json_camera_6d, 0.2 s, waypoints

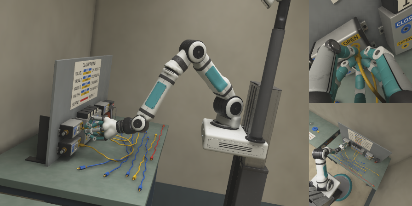R -308 128 1473, -97 13 20, 18 94 27, 6, tips 0 -21 143, 10 -3 144, 4 4 142, -5 4 142, -10 -4 144. Base. Camera 565, 15 -97 -19
{"arm": {"position": [-0.308, 0.128, 1.473], "rotation": [0.155, -0.301, 0.941, 0.184, 0.944, 0.272], "gripper": 0.006, "thumb": [0.000, -0.021, 0.143], "index": [0.010, -0.003, 0.144], "middle": [0.004, 0.004, 0.142], "ring": [-0.005, 0.004, 0.142], "little": [-0.010, -0.004, 0.144]}, "base": [0.000, 0.000, 0.000]}

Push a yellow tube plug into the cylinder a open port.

{"arm": {"position": [-0.313, 0.125, 1.474], "rotation": [0.155, -0.301, 0.941, 0.186, 0.944, 0.272], "gripper": 0.022, "thumb": [0.000, 0.003, 0.127], "index": [-0.026, 0.008, 0.109], "middle": [-0.016, -0.022, 0.110], "ring": [0.016, -0.022, 0.109], "little": [0.026, 0.009, 0.108]}, "base": [0.000, 0.000, 0.000]}
